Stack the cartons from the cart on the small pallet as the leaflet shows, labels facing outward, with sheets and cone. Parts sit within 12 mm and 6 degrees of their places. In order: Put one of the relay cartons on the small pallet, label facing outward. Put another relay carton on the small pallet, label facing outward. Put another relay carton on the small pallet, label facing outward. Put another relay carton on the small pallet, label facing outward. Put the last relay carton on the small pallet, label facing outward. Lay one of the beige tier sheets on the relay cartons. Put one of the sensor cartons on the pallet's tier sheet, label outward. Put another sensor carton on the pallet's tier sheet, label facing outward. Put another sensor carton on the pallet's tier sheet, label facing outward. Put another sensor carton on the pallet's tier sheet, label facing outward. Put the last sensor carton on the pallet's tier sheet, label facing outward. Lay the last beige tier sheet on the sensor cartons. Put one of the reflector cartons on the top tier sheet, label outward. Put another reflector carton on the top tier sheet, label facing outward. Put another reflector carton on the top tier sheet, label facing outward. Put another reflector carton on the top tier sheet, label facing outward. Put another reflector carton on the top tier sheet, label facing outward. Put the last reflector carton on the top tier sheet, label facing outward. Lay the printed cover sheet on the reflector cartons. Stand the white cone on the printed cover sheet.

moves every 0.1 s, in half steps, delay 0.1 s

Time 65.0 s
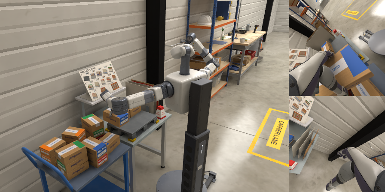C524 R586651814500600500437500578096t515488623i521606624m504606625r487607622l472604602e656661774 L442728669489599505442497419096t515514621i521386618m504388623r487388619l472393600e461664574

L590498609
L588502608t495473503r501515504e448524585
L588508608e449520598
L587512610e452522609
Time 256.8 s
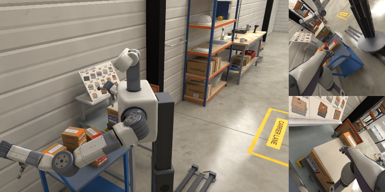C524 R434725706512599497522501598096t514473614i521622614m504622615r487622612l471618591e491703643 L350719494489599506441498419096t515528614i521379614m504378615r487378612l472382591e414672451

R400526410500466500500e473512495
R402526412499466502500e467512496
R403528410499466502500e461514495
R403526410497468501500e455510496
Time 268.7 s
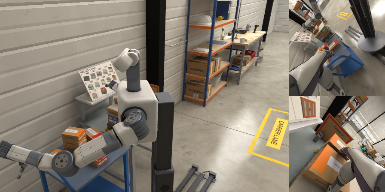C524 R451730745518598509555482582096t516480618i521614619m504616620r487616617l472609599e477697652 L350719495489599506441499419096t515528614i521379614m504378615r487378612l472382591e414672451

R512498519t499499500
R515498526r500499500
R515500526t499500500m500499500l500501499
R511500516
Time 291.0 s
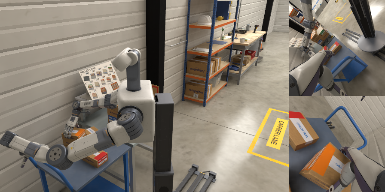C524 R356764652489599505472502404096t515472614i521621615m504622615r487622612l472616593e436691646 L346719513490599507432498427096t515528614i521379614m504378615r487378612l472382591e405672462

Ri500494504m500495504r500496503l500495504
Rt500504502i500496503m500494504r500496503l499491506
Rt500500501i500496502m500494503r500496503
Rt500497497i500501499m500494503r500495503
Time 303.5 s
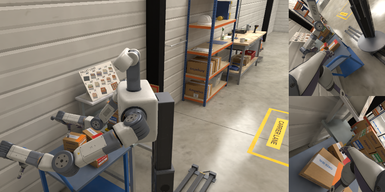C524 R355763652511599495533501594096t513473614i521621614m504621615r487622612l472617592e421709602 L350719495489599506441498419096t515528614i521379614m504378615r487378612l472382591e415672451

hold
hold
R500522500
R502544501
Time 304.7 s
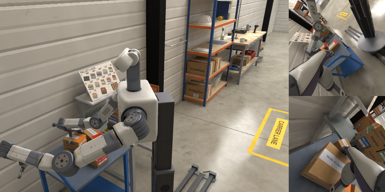C524 R356778652511599495533502594096t513473614i521621614m504621615r487622612l472617592e419707603 L350719495489599506441498419096t515528614i521379614m504378615r487378612l472382591e415672451

Rt502504504
Rt501504503i500494504m500496503r500494504l500495504
Rt501503502i500493504m500494503r500495503l500494505
Ri500498501m500494503r500495503l500491506
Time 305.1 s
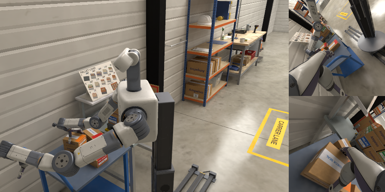C524 R356778652511599495533502594096t515476617i521617618m504617619r488616616l472610598e418707603 L350719495489599506441498419096t515528614i521379614m504378615r487378612l472382591e415672451

Rt500497498m500495503r500495503
R500502500m500496503r500496503
Rm500496502r500496503l500498501
Rm500495503r500495502l500497502
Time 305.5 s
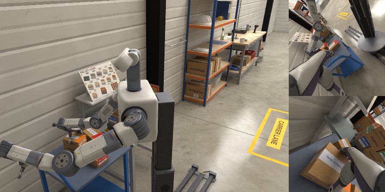C524 R356778652511599495533501594096t515474616i521616619m504611623r488611620l472603603e419707603 L350719495489599506441498419096t515528614i521379614m504378615r487378612l472382591e415672451

Rm500495502r500493501l500499501
Rt500508503i500495502m500498500r500497501l500503498
Rt501517507i500490504m500496500
Rt501524508i500487504m500494500
Rt501519506i500488504m500491501r500493502
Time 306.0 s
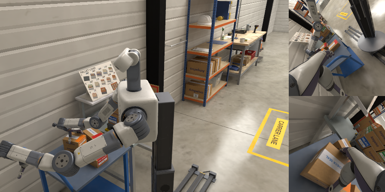C524 R356777652511599495533501594096t515481619i521612620m504609624r488609621l472605602e418707603 L350719495489599506441498419096t515528614i521379614m504378615r487378612l472382591e415672451

Rt500517504i500486505m500489502r500491502l500499501
Rm500488502
R501502503501502498500
Rt500514503r500493502
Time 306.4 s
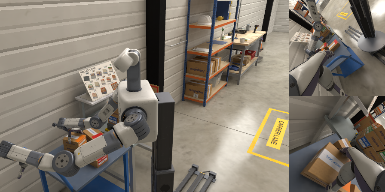C524 R356777652510599494532502595096t515484620i521612620m504609624r487608621l472604602e419707603 L351719494489599506441498419096t515528614i521379614m504378615r487378612l472382591e415672451

hold
R501492503
R501474503
R504450509500500500500t498513503r501492502
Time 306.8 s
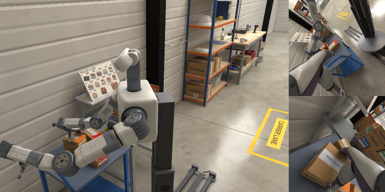C524 R356777652511599494533502594096t517484620i521612620m504608624r487608621l472604603e419707603 L350719495489599506441499419096t515528614i521379614m504378615r487378612l472382591e415672451

R509428520500498500500t496513502
R520414536500494500500t495512502
R532402555500492500500
R544398569500490500500t494511502m501488502
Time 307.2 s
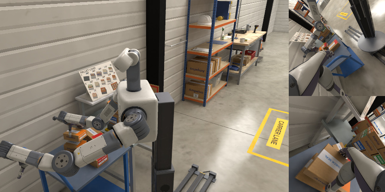C524 R358763657511599495530502595096t517485621i521610621m503608624r488607621l472604603e422710604 L350719495489599506441499419096t515528614i521379614m504378615r487378612l472382591e415672451

R551398578500488500500e540510553
R556400581500488500500e538504561
R557400582501488498500t494511502r501492502
R557400582501490498500
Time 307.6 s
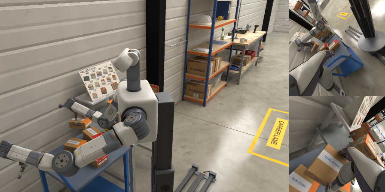C524 R368743672511599495523502597096t516484621i521610621m504608625r488607621l472604603e430712613 L350719495489599506441499419096t515528614i521379614m504378615r487378612l472382591e415672451

R558400581500490500500
R561404580500490500500
R567406579500490500500
R576412579
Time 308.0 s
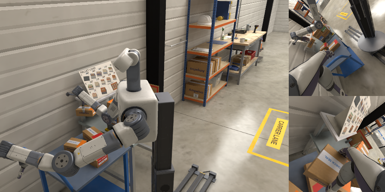C524 R380724688511599496516502599096t515483620i521610621m504608625r488607621l472604603e436710625 L350719495489599506441499419096t515528614i521379614m504378615r487378612l472382591e415672451

R586422578500496500500
R597436576t496511502i499489503m501488502r500491502e546482554
R608450573501502498500e555486548
R615462568501506498500
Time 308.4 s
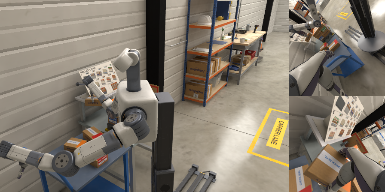C524 R398710703511599497513502599096t515483620i521610621m504608625r488607621l472604603e443706636 L350719495489599506441499419096t515528614i521379614m504378615r487378612l472382591e415672451

R621474563501508498500
R626484554500512500500
R628490548500514500500
R633494544501518498500t497511502m502487501r501490502
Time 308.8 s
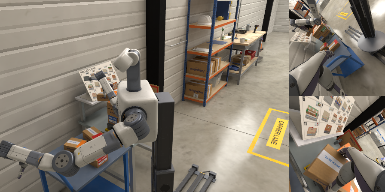C524 R422705715511599496520502598096t515483620i521610621m504608625r488607621l472604603e453705642 L350719495489599506441499419096t515528614i521379614m504378615r487378612l472382591e415672451

R636496539501520498500e557504507
R637500533501522498500e555504506
R636500527500522500500r500489503e552502504
R637502525501524498500e546500502
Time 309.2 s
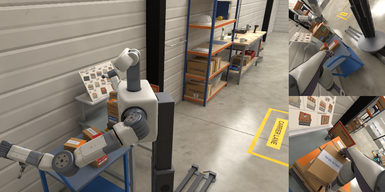C524 R448705723511599494532502595096t516483620i521609621m504607625r488607621l472604603e464706643 L350719495489599506441499419096t515528614i521379614m504378615r487378612l472382591e415672451

R638500524501526498500e545496504
R632502522501526498500e541494506
R622504519500524500500e538494507
R604512517500520500500
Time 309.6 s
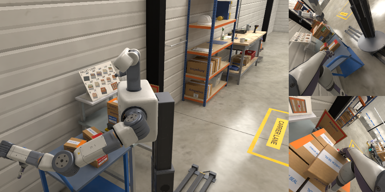C524 R475706727509599493548502588096t516483620i521609621m504607625r488606622l472604603e473706643 L350719495489599506441499419096t515528614i521379614m504378615r487378612l472382591e415672451

R579524513501516498500
R549536509501512498500
R525544506
R508536502
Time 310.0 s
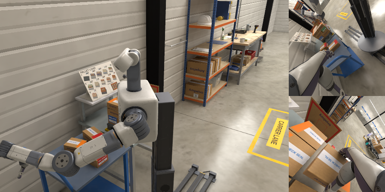C524 R489711730509599492557502582096t516483620i521609621m504607625r488606622l472604603e477706643 L350719495489599506441498419096t515528614i521379614m504378615r487378612l472382591e415672451

R502520501
hold
hold
hold
Ri500491503m501488502r501490502
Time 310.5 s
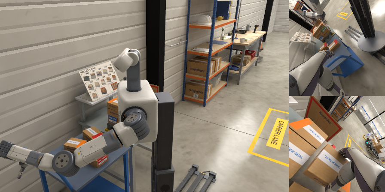C524 R490715730509599492557502582096t516483620i521609621m504607625r488606622l472604603e478707642 L350719495489599506441498419096t515528614i521379614m504378615r487378612l472382591e415672451

hold
hold
hold
R498514496
R495534497503498502500
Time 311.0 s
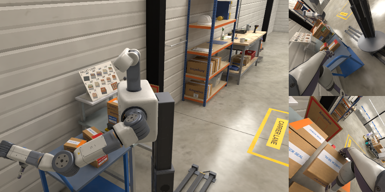C524 R490715730509599492557502582096t516483620i521610622m504607625r488607622l472604603e478707642 L350719495489599506441498419096t515528614i521379614m504378615r487378612l472382591e414672451

R493552496503496502500
R492554498505494503500
R495550497
R497540498503498502500
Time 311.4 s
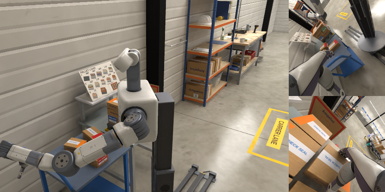C524 R489725730508600495555500584096t516483620i521610622m504607625r488607622l472604603e477711637 L350719495489599506441498419096t515528614i521379614m504378615r487378612l472382591e414672451

R496532500
R497526501t498510502i500493502m501491501r500492502
R498516499t499503501i500498501m500497501r500497501
Rt500499499i500501499m500501499r500501499l500501499
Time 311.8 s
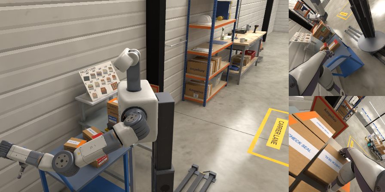C524 R488731730507600496554499584096t516483620i521610621m504607625r488607622l472604603e476713634 L350719495489599506441499419096t515528614i521379614m504378615r487378612l472382591e414672451

Rt499497498i500503498m500503498r500503498l500503498
Rt498496497i500503497m500504497r500504498l500504497
Rt497497498i500503498m500503498l500503498
R500498500499500502500t498498499i500501499
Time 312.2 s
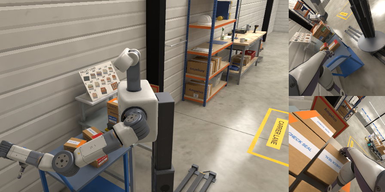C524 R488733730507600496554500584096t516480618i521614619m504611623r488611620l473604602e476714633 L350719495489599506441498419096t515528614i521379614m504378615r487378612l472382591e414672451

Rt500498499i500499501
Rt501498499
R502496501492500505500
R502494504486500508500t501498499
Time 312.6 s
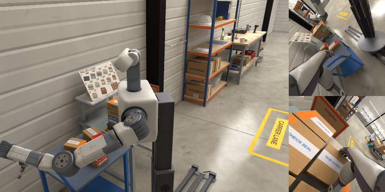C524 R488732730507600495554500584096t516479618i521613619m504613622r488612619l473604602e476713633 L350719495489599506441498419096t515528614i521379614m504378615r487378612l472382591e414672451

R502490504480500514500t502497499
R502490504477502514500t502499500
R499490497481500512500
R495492490489500507500t499501501m500504498r500504497l499509494
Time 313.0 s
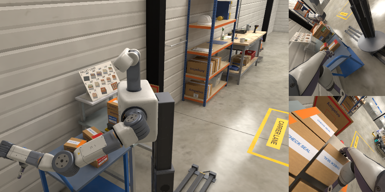C524 R488730730498598482554516582096t518477617i521613619m504613622r488612619l473604602e476709640 L350719495489599506441498419096t515528614i521379614m504378615r487378612l472382591e414672451

R491496480495500504500t498501501i500501500
R487498476t498501500m500503498l499507495
R490500482m500501499l500503498
Rl500501499
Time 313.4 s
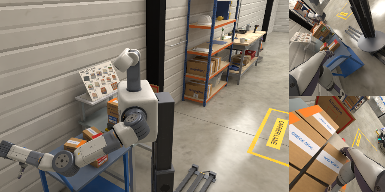C524 R486730726495598479554520582096t516478618i521615619m504616620r488616616l472612597e475709640 L350719495489599506441498419096t515528614i521379614m504378615r487378612l472382591e415672451

hold
hold
R502482504t500494497i500505496m500505496r500506495l500505496 L500478500
R505462508i500507495 L500458500
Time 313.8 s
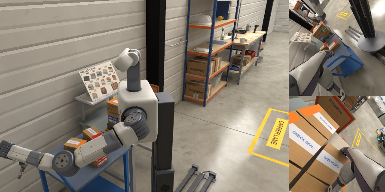C524 R486730726495598479554520582096t516478618i521616618m504617620r488616616l473611597e475709639 L350719495489599506441498419096t515528614i521379614m504378615r487378612l472382591e414672451

R505434508505500496500t498495497i500506495e512480522 L498442499
R503418502508500491500t499498498i500502498l499504496 L500446500e493464484
R500408500513498487500m500501499 L501464498e494472487
R497410498515498483500 L501486498
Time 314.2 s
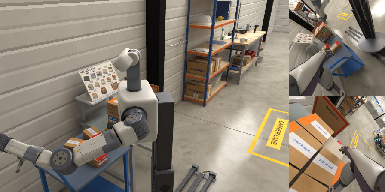C524 R487716727499598482554515583096t515472614i521622614m504622616r488622611l472617593e477706643 L350709495489599506441498419096t515528614i521379614m504378615r487378612l472382591e414668449

R497424498515498483500
R497444498512500488500
R500470500506500494500
R500490500
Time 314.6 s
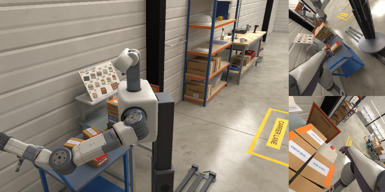C524 R487702727509599492555502584096t515472614i521621614m504622615r488622611l472617593e478704645 L350708494489599506441499419096t515528614i521379614m504378615r487378612l472382591e413666448

hold
hold
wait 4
R502502501
hold
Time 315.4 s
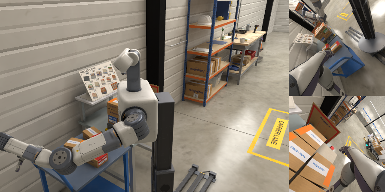C524 R487702727509599492554502584096t515472614i521621614m504622615r488622611l472617593e478704645 L350708495489599506441499419096t515528614i521379614m504378615r487378612l472382591e413666448

hold
hold
R500504500 L500504500
R500516500e503518499 L500518500e500518500
R500534500e503536499 L500536500e500536500
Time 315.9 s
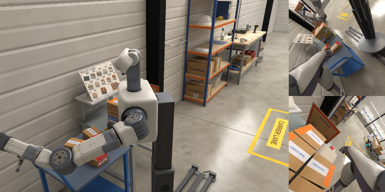C524 R487703727509599492555502584096t515472614i521621614m504622615r488622611l472617593e478704645 L350708495489599506441498419096t515528614i521379614m504378615r487378612l472382591e413666448

R500550500e503550499 L500550500e500548500
R498552499e499550497 L498550499e500548500
R500546500e500546500 L498544499e500546500
R500530500e501536503 L500532500e500536500
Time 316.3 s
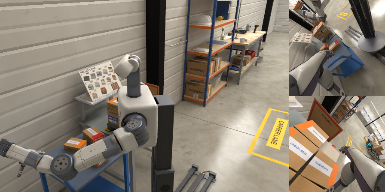C524 R487712727509599492555502584096t515472614i521621614m504622615r488622611l472617593e479712645 L350718494489599506441498419096t515528614i521379614m504378615r487378612l472382591e413675448

Re501518503
hold
hold
hold
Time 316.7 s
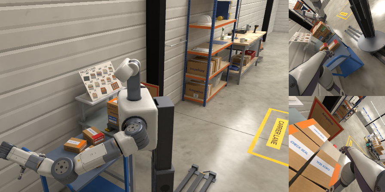C524 R487715727509599492554502584096t515472614i521621614m504622615r488622611l472617593e479716645 L350720495489599506441498419096t515528614i521379614m504378615r487378612l472382591e413679448

R500502500
hold
R484504499500498500500
R459506498500494500500
R425508496500488500500
R397510495501484498500
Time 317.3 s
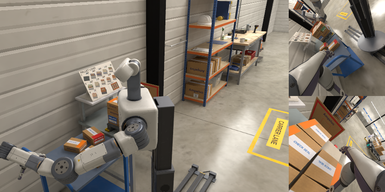C524 R484715727509599492553502585096t515472614i521621614m504622615r488622611l472617593e477717645 L351721495489599506441498419096t515528614i521379614m504378615r487378612l472382591e413679448

R378514496500482500500
R369514495500482500500
R366512493499482502500e456496503
R363506491500482500500
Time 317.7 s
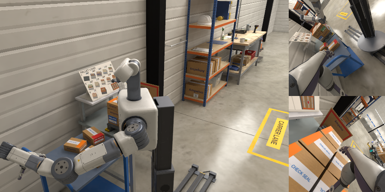C524 R461718726511599493543502590096t515472614i521621614m504622615r488622611l472617593e469718644 L350721495489599506441498419096t515528614i521379614m504378615r487378612l472382591e413679448

R364502489500482500500
R365500487500482500500
R366502481501484503500
R365504476501486503500e445484501
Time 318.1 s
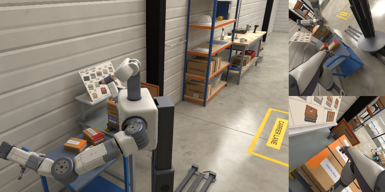C524 R435719724512599494532501595096t515472614i521621614m504622615r488622611l472617593e459716645 L350721495489599506441498419096t515528614i521379614m504378615r487378612l472382591e413679448

R369512464499488502500
R375518456499490502500
R383532442499492502500
R392544431
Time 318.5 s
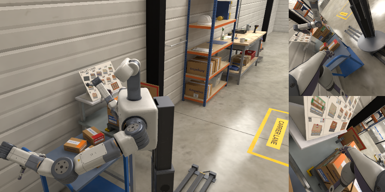C524 R409721718512599495524502597096t515472614i521621614m504622615r488622611l472617593e448713645 L350721495489599506441498419096t515528614i521379614m504378615r487378612l472382591e413679448

R404556423
R413562416
R421568411500502500500
R427572408
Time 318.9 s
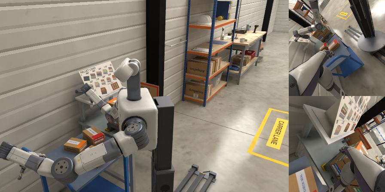C524 R389731703512599496522502598096t515472614i521621614m504622615r488622611l472617593e439717636 L350721495489599506441498419096t515528614i521379614m504378615r487378612l472382591e413679448

R434574408500504500500e478524444
R438574406499506502500
R442576403500508500500
R442574403499506502500
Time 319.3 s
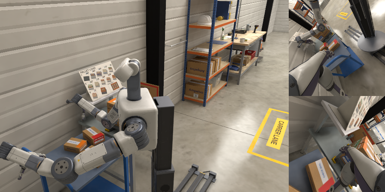C524 R375745685512599496525501597096t515472614i521621614m504622615r488622611l472617593e434722625 L350721495489599506441498419096t515528614i521379614m504378615r487378612l472382591e413679448

R442574403500506500500
R442574403500506500500
R444578407500506500500
R451578416499506502500
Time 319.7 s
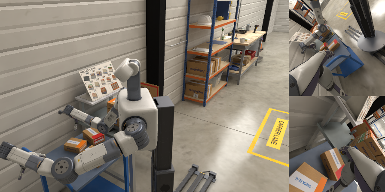C524 R364760665512599495529501596096t515472614i521621614m504622615r488622611l472617593e427724612 L350721495489599506441498419096t515528614i521379614m504378615r487378612l472382591e413679448

R462572436
R476564459500502500500
R488544481
hold
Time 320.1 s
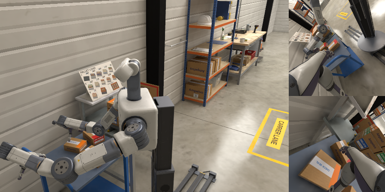C524 R356774652512599495532501595096t515472614i521621614m504622615r488622611l472617593e421722604 L350721494489599506441498419096t515528614i521379614m504378615r487378612l472382591e413679448

hold
hold
hold
R500522500
